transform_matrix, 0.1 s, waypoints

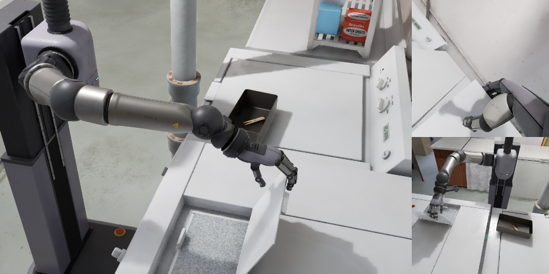R 697 -352 172, 34 -1 -94, 94 -3 34, 48, tips 12 9 105, 18 70 106, 3 70 105, -11 70 103. Camera 717 -1141 873, -17 78 -60, 98 22 1
matrix: 0.029 0.940 0.339 0.697 1.000 -0.027 -0.013 -0.352 -0.003 0.339 -0.941 0.172; gripper: 0.048; thumb: 0.012 0.009 0.105; index: 0.018 0.070 0.106; middle: 0.003 0.070 0.105; ring: -0.011 0.070 0.103

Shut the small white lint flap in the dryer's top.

matrix: 0.029 0.942 0.335 0.697 1.000 -0.027 -0.013 -0.352 -0.004 0.335 -0.942 0.173; thumb: 0.012 0.008 0.105; index: 0.017 0.069 0.105; middle: 0.004 0.070 0.105; ring: -0.011 0.069 0.103
